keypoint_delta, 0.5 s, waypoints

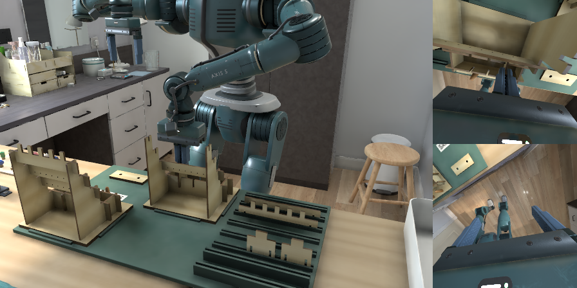R -282 175 1149, 0 100 0, -79 0 61, 110. L -88 402 837, -1 100 0, -92 -1 38, 3. Base. Camera 487, 0 38 93, 100 1 0

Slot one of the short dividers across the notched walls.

R500500499 L500516500504501497496501500 B500500500
